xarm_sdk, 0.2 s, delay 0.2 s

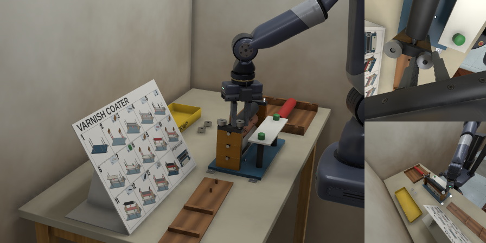R 405 148 165, 0 1 -100, -81 -59 0, 27. Base. Camera 14 1480 705, 37 -85 -37, -92 -40 2
arm.set_servo_cartesian([405.4, 148.3, 165.5, -179.8, 0.3, -53.8])
arm.set_gripper_position(208)
base.move(0.0, 0.0, 0.0)

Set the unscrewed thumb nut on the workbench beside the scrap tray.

arm.set_servo_cartesian([405.5, 147.4, 167.5, -179.5, -0.2, -18.5])
arm.set_gripper_position(0)
base.move(-0.1, 0.1, 0.0)
